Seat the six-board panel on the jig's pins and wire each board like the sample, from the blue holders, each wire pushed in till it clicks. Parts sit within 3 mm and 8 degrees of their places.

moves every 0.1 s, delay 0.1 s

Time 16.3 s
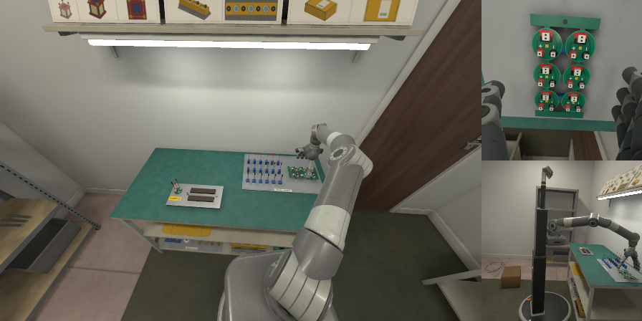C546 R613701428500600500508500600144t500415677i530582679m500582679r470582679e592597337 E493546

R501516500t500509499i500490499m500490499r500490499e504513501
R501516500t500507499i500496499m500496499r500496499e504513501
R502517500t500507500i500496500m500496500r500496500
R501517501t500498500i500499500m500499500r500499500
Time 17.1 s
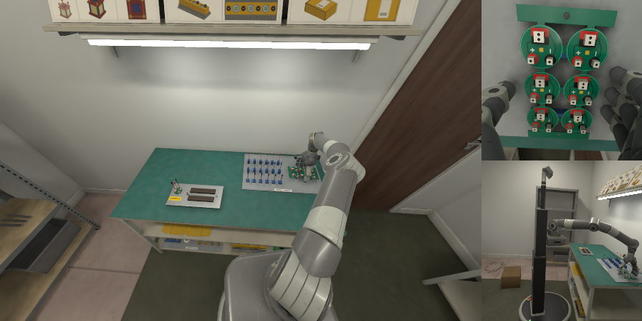C546 R613714428500600500508500600121t500425677i530570678m500570678r470570678e593606339 E493546

Rt500500499i500499500m500499500r500499500
Rt500506500i500497500m500497500r500497500
Rt500501499
Rt500504500i500496500m500496500r500496500
Ri500496500m500496500r500496500
Rt500503500i500496500m500496500r500496500
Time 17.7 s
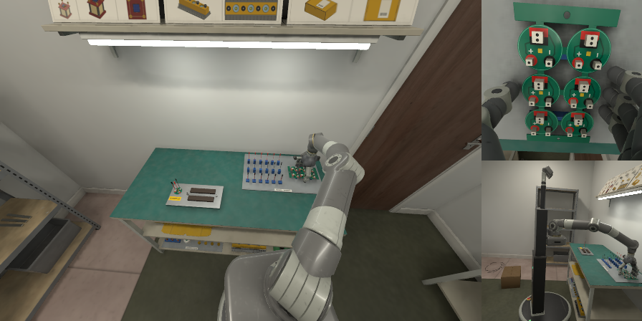C546 R614715428500600500508500600113t500430676i530566678m500566678r470567678e593607339 E493546

Rt500503500i500496500m500496500r500495500
Rt500503500i500495500m500495500r500495500
Rt500503500i500495500r500495500
Rt500504500i500495500m500500499r500495500
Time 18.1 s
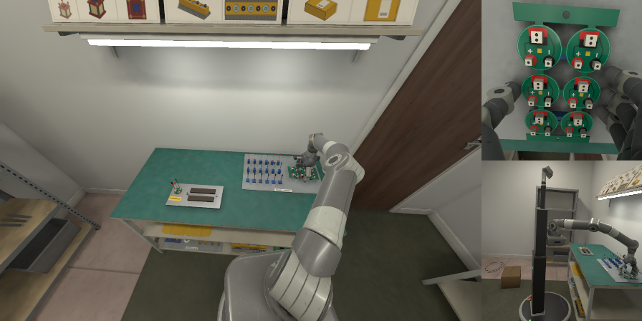C546 R614715428500600500508500600106t500433676i530561678m500562678r470561678e593607339 E493546

Rt500499500i500495500m500501500r500495500
Ri500495500r500495500
Ri500495500r500495500
Ri500495500r500495500
